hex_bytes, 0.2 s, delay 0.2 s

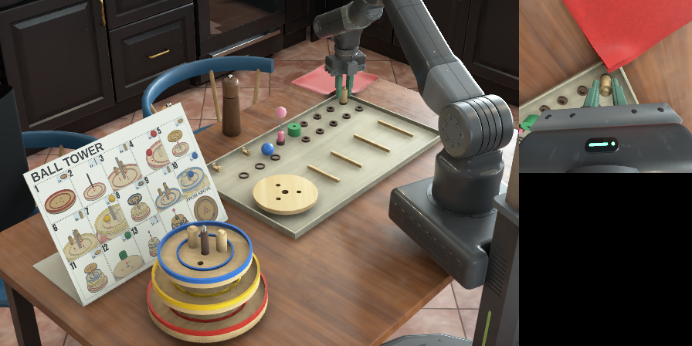R 243 1111 2133, 0 100 0, 92 0 39, 21. Base. Camera 1152, 0 55 84, 100 1 0

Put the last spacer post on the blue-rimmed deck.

72271D706800800800FFF800800800
